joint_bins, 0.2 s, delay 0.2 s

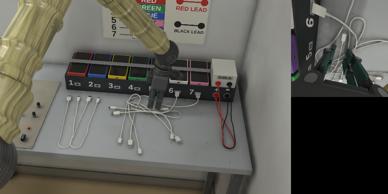R joints 114 -9 -25 88 51 -45 27, 802 -321 43, -3 12 -99, -96 -29 -1, 30. Torso joints 724. Base. Camera -232 -666 974, 72 27 -64, 37 -93 3

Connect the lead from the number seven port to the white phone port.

124 132 130 122 123 121 121 37 128 128 128 128
